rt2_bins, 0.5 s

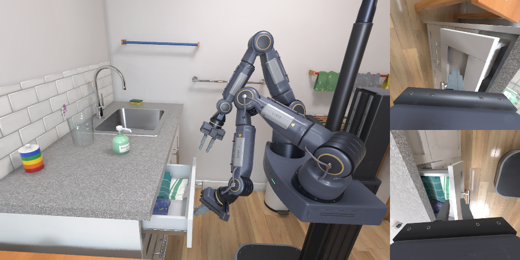R 451 -156 957, 37 17 -91, -93 1 -38, 26. L 474 118 815, 66 -18 -73, 75 -1 67, 0. Base. Camera 484 789 1451, 1 -92 -39, -100 -3 3

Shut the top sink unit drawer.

0 128 128 128 128 128 128 195 177 128 126 126 87 128 253 128 128 128
